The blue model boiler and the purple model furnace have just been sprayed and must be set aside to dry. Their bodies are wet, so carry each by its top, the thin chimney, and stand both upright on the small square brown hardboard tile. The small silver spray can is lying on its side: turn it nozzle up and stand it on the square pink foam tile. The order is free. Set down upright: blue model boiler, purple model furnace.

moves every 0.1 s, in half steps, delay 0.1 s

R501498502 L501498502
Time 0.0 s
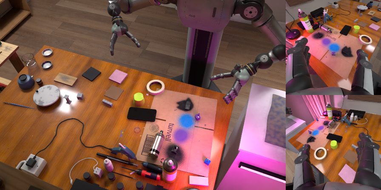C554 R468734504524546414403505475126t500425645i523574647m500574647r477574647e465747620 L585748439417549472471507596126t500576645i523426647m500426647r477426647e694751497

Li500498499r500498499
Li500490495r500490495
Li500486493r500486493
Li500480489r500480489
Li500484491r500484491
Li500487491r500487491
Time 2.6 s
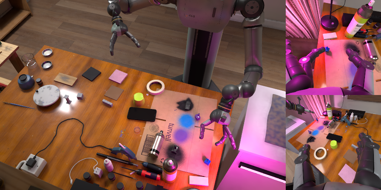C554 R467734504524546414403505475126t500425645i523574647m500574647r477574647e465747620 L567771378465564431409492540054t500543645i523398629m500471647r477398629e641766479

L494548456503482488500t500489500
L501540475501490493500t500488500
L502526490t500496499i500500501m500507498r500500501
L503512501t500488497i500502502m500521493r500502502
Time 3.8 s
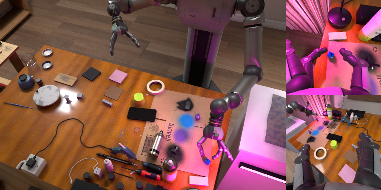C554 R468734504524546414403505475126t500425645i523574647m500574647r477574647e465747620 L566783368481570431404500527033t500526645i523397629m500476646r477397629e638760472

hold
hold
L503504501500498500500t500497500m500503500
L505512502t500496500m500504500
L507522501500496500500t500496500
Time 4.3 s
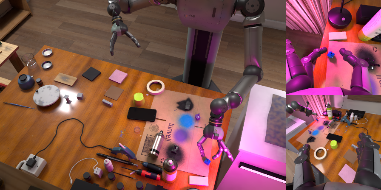C554 R468734504524546414403505475126t500425645i523574647m500574647r477574647e465747620 L566784368481570431404500526032t500526645i523397629m500476646r477397629e638760472

L507532501500494500500t500496500m500504500
L505536502i500501501m500504499r500501501
L505532502500496500500t500499500i500500499m500500501r500500499e509498500
L504524503i500500499m500501500r500500499
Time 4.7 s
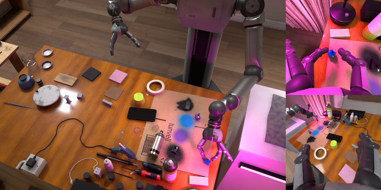C554 R468734504524546414403505475126t500425645i523574647m500574647r477574647e465747620 L567790368483570430403501524023t500521645i523397629m500480646r477397629e639761472

L503514501t500497499i500501501m500505499r500501501
Lt500499500i500499499m500501500r500499499
Lt500498499i500500501m500503499r500500501
Lt500500501i500499500m500499501r500499500
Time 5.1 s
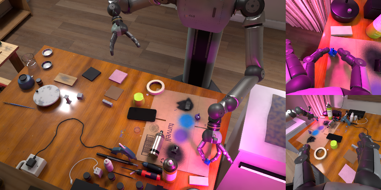C554 R468734504524546414403505475126t500425645i523574647m500574647r477574647e465747620 L567794368485570430403501522019t500520644i523398629m500483646r477398629e640761472

Lt500497501m500503501
Lt500497501m500503501
Lt500496500m500505500
Lt500495500m500506500
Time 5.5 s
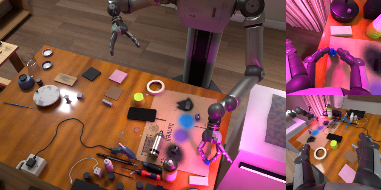C554 R468734504524546414403505475126t500425645i523574647m500574647r477574647e465747620 L567794368484570430403501522014t500517645i523398630m500486647r477398630e640761472

Lt500495500m500505500
Lt500495500m500505500
Lt500495500m500506500
Lt500499499m500502499
Lt500496498i500501500m500507497r500501500
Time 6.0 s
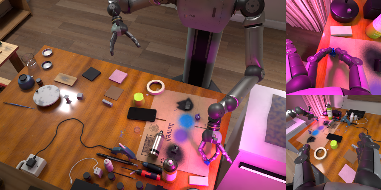C554 R468734504524546414403505475126t500425645i523574647m500574647r477574647e465747620 L567794368484570430403501522005t500513645i523398630m500490648r477398630e640761472

L503500501t500493497i500503503m500511494r500503503
Lt500491496i500506505m500513493r500506505
L503498501i500507505m500512494r500507505
L503494501i500507505m500512495r500507505
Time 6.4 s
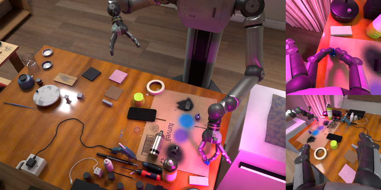C554 R468734504524546414403505475126t500425645i523574647m500574647r477574647e465747620 L567794368484570430403501522003t500512645i523403634m500492646r477403634e640761472

L503490501i500507505r500507505
L501480502i500507504r500507504
L503470501i500507504r500507504
L503466501
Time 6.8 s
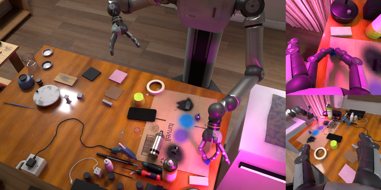C554 R468734504524546414403505475126t500425645i523574647m500574647r477574647e465747620 L567791368484570430403501522003t500512644i523412640m500491646r477412640e639760472

L503468501i500506503r500506503
L503476501i500506503r500506503
L503486501
Li500505502r500505502
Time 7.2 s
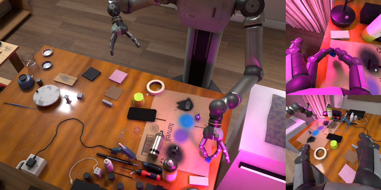C554 R468734504524546414403505475126t500425645i523574647m500574647r477574647e465747620 L567786368484570430403501522003t500512644i523418643m500491646r477418643e638760472

hold
hold
R498498505e499492507 L503490501
R491496513500504500500e503490516 L501480502
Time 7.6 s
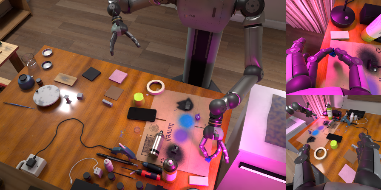C554 R468734504524546414403505475126t500425645i523574647m500574647r477574647e465747620 L567785368484570430403501522003t500512644i523422645m500491646r477422645e638760472

R479492526500506500500e509486527 L494462505498502501500
R466488536500510500500e514480538 L482450509498506501500
R454486547498514501500e521470552 L463444516500510500500
R444484554498514501500e523472553 L442446523500516500500
